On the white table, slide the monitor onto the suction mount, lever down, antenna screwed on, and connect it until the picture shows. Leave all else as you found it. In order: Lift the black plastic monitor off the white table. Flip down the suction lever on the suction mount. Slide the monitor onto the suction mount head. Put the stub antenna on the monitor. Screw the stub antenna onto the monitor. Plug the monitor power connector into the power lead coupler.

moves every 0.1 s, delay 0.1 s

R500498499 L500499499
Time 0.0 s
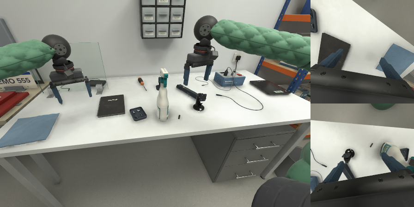C534 R550568390500600500409500458110e660536332 L412582378500600500409500458110e333545281

R500496499 L500497499
R500493498e497493503 L500493498e502497504
R499487498e497486503 L499487498e502491503
R499481498e497481504 L499482498e502486504
R499477498e497478504 L500478499e503483504
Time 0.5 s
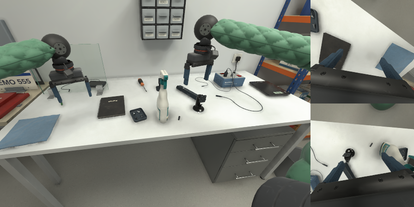C534 R550567390500600500409500458110e660536332 L412581378500600500409500458110e333545281

R500473499e496475504 L500473499e503479505
R500472499e496475504 L500472499e503479504
R500474499e496476504 L499475499e503481504
R499478498e497477503 L500479499e503483504
R499481498e497479503 L500481499e502484504
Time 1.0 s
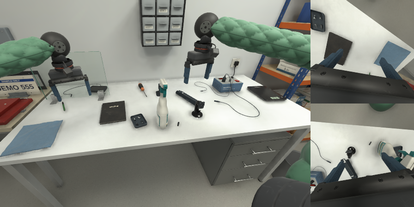C534 R550566390500600500409500458110e660535332 L412580378500600500409500458110e333544281

R499481499e497479504 L500480499e502484504
R500477499e497477504 L499476498e502481504
R500475498e497475503 L499476498e502480504
R500476498e497475503 L500477498e503480504
R499476498e496476504 L500477499e503481505
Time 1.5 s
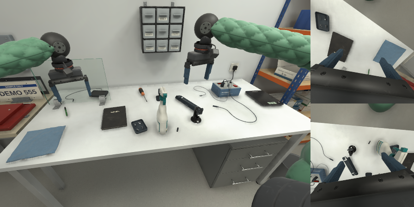C534 R550566390500600500409500458110e660535332 L412580378500600500409500458110e333544281

R499478499e497477504 L500478499e503482504
R500478499e497477504 L499478499e503482504
R500476499e497476504 L499477498e503480504
R500476498e497475504 L500477498e503480504
R499476498e497474504 L500476498e503480505
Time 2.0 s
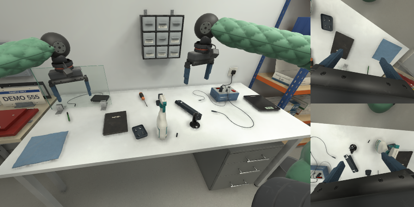C534 R550566390500600500409500458110e660536332 L412580378500600500409500458110e333544281

R499474498e496474504 L500475499e503479505
R499476498e496475504 L499476499e503480505
R500478498e497476503 L499479498e503482504
R500481499e497478503 L500481498e503484504
R500485499e497481504 L500486498e503487505
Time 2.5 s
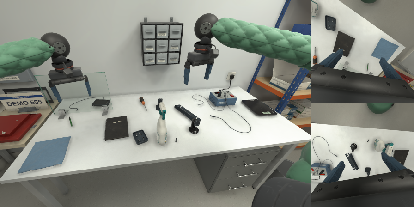C534 R550566390500600500409500458110e660535331 L412580378500600500409500458110e333544280

R499491498e497487504 L500491499e503493506
R499496498
hold
hold
hold
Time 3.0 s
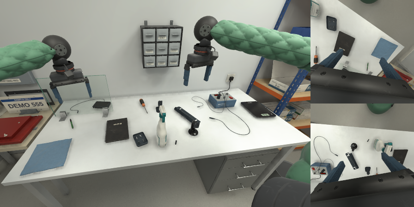C534 R550568390500600500409500458110e660536331 L412582378500600500409500458110e333545280

hold
B501500501
L499498498 B504499503
B508499506
R499499500 B513498509
B517498512
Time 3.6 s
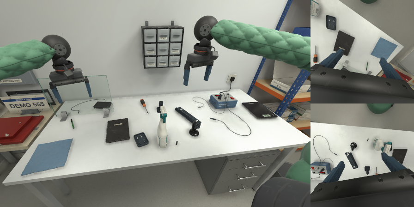C534 R550568390500600500409500458110e659536334 L412582378500600500409500458110e332545281

B521497515
B525497519
B528496521
B531496523
B533496525
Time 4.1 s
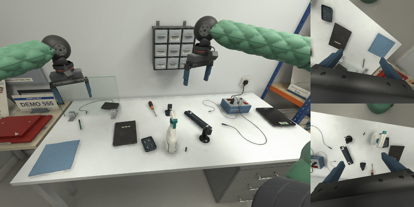C534 R550568390500600500409500458110e658536335 L412582378500600500409500458110e332545281

B535496526
B537495527
B537495527
B538495528
B536496527
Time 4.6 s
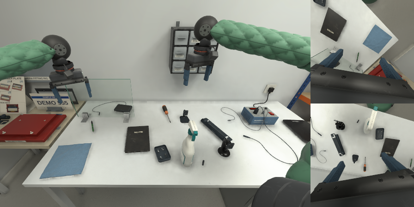C534 R550568390500600500409500458110e658536335 L412582378500600500409500458110e332545281

B535496526
B534496525
B531496523
B528496521
B525496519
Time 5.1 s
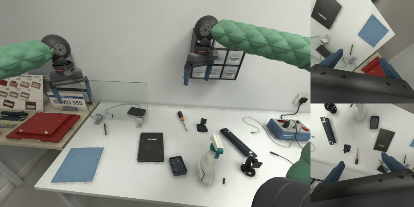C534 R550568390500600500409500458110e659536333 L412582378500600500409500458110e332545280

B522497516
B518498513
B513498510
B509499507
hold
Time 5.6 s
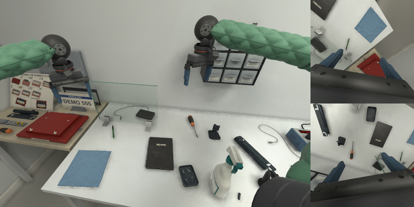C534 R550568389500600500409500458110e660536330 L412582377500600500409500458110e333545280

hold
hold
hold
hold
R495499505500499501500
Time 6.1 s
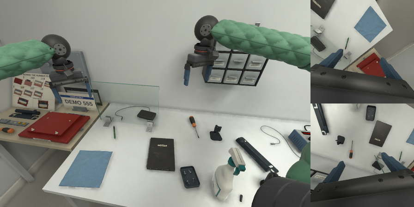C534 R550568390500600500409500458110e660536332 L412582378500600500409500458110e333545281

R490498512501497502500
R483497523501495503500
R477498532502493504500
R470498543502491505500e470477527
R466498548503490506500e466477529
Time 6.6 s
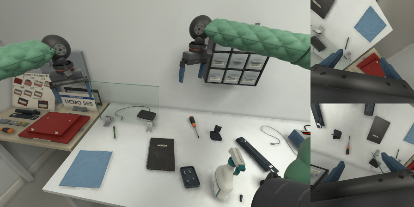C534 R543568402495600501413496451110e652530339 L412582378500600500409500458110e333545280

R463497552504489506500e462478531
R464498551504490506500e461484531
R464498551504490506500e459487531
R466500549504490507500e460492530
R469508545505489507500e463499528
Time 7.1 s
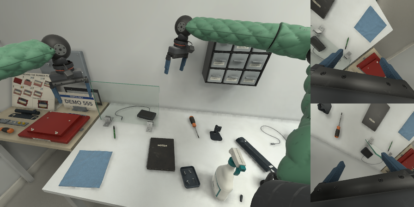C534 R525568429484599504424490435110e635521353 L412582378500600500409500458110e333545280

R473517539506489506500e469505524 L500498498
R479531528506490506500e477513520
R484541520505490506500e485519516
R489552515506490506500e491525513
R491558511506490506500e492527512
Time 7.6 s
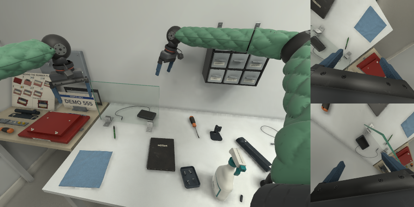C534 R514583446473596508439489421110e627528361 L413582377500600500409500458110e334545280

R492560508506490506500e493528511
R492560508506490506500e492528511
R492559509506490506500e489528512
R493560509506490506500e488530512
R493561509507490506500e486532513
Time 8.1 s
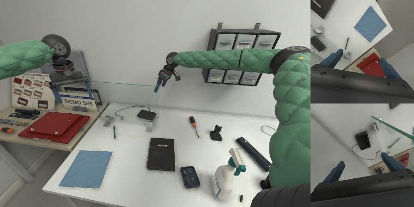C534 R509614452461592511456492411110e625541365 L412582377500600500409500458110e333545280

R493559508507491505500e486533512
R493553507506492505500e484530512
R494545506506493504500
R495532504505495503500
R497519501503497502500
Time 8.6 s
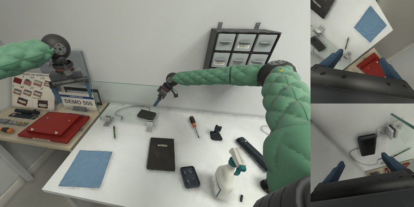C534 R506642457452587514470499405110e622553368 L412581377500600500409500458110e333544280

R499508500
hold
hold
hold
hold
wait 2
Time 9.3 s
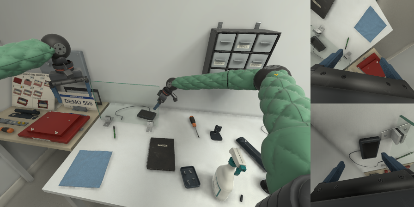C534 R506646458451586514472500404110e621555368 L412581377500600500409500458110e333545280

R499496497
hold
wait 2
R494502498500500500496
R487507496
R476516494500501500500e474509514
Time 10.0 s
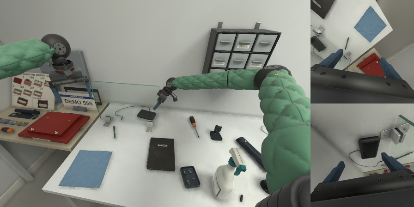C534 R504647457451586514472500404110e620556369 L412581377500600500409500458110e333545280

R469522494e467508517
R465526493500501500500
R468527493501502500500
R476527494
R486525496
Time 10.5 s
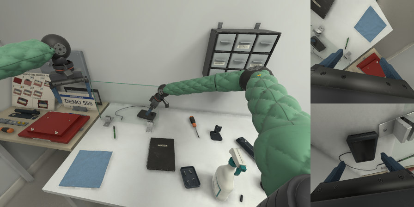C534 R489660455451586516470500405106e607560375 L413582377500600500409500458110e334545280

R494519497e481514507
R498511498
R499504498
hold
hold
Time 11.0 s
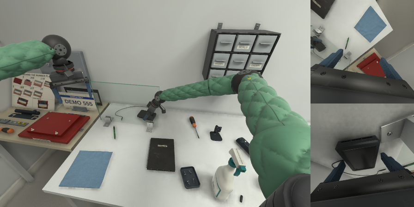C534 R486669454451586516469500405106e604563377 L413582377500600500409500458110e334545280

R500497499500500500464
hold
hold
hold
hold
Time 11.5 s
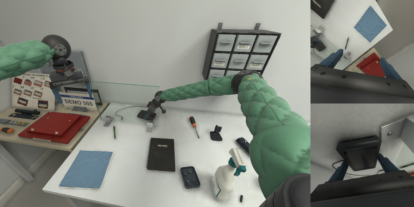C534 R486669454451586516469500405088e604563377 L413582377500600500409500458110e334545280

hold
R500491499
R500482500
R503467501
R507456499e507486498
R513445499e512481495
R516440497e515480493
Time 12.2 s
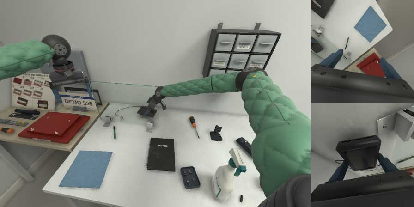C534 R489655454451586516469500405087e610555374 L413582377500600500409500458110e334545279

R521437495e520482490
R522439492e520483489
R523439492e520483488
R524438491e520484487
R524439491e519487487
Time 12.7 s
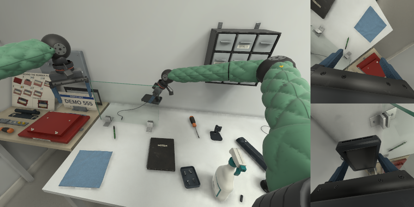C534 R499624452451586516469500405087e625543365 L413582377500600500409500458110e333545280

R523439491e518489487
R524437491e515487488
R524438490
R522439490
R521439489e510488490
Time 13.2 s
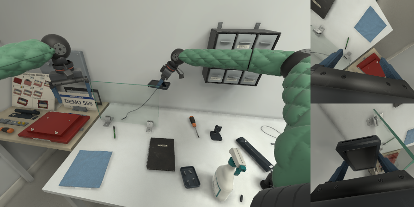C534 R512593448451586516469500405087e637537356 L412581377500600500409500458110e333545280

R520438487
R518436485
R517437484e505489493
R517436483e504487493
R516437483e502485494
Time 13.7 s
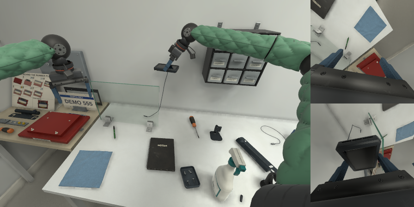C534 R521562441451586516469500405087e644531348 L412582377500600500409500458110e333545280

R516437482
R515438481
R514440480e498485497
R511439477
R509439472
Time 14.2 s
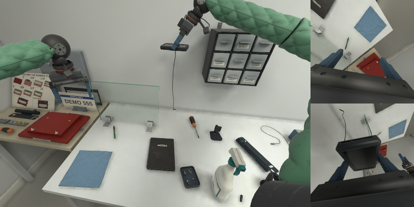C534 R530531432451586516469500405087e647525343 L412582377500600500409500458110e333545280

R505443467
R504444464e496482497
R502450467e496482497
R501458471e495485499
R501469478
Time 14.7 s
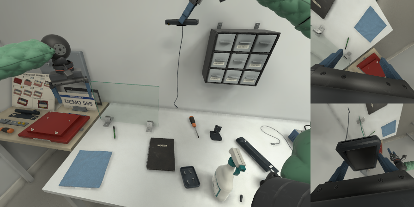C534 R532504416451586516469500405087e647517340 L412582377500600500409500458110e333545280

R500480486
R500489493
hold
R499497498
R499497497
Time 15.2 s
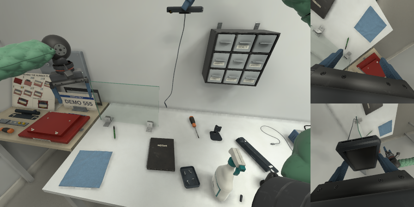C534 R532497411451586516470500405087e647516340 L412582378500600500409500458110e333545280

hold
hold
hold
R499498497
hold
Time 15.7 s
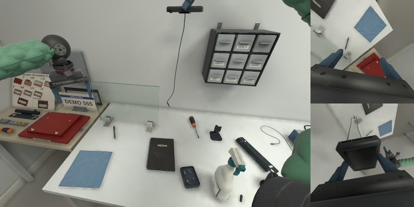C534 R532497411451586516470500405087e647516340 L412582378500600500409500458110e333545280

hold
hold
hold
hold
hold
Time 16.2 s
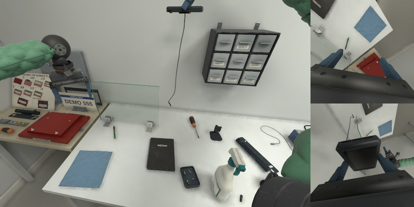C534 R532497411451586516470500405087e647516340 L412582378500600500409500458110e333545280

hold
hold
hold
hold
hold
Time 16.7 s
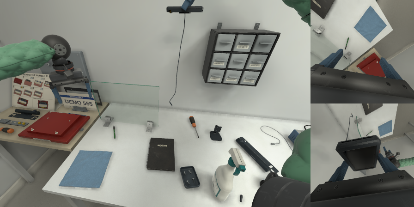C534 R532497411451586516470500405087e647516340 L412582378500600500409500458110e333545280

hold
hold
hold
hold
hold
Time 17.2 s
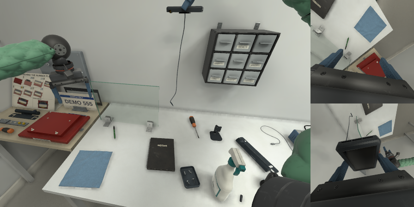C534 R532497411451586516470500405087e647516340 L412582378500600500409500458110e333545280

hold
hold
hold
hold
hold
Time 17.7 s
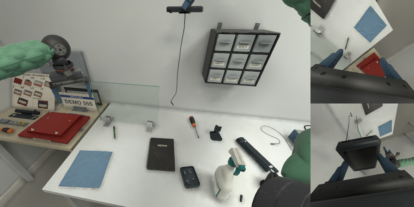C534 R532497411451586516470500405087e647516340 L412582378500600500409500458110e333545280

hold
hold
hold
hold
hold
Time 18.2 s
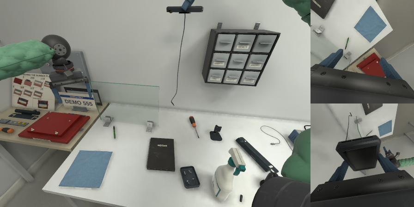C534 R532497411451586516470500405087e647516340 L412582378500600500409500458110e333545280

B498498497
B492494490
B485489481
B479484473
B473479464
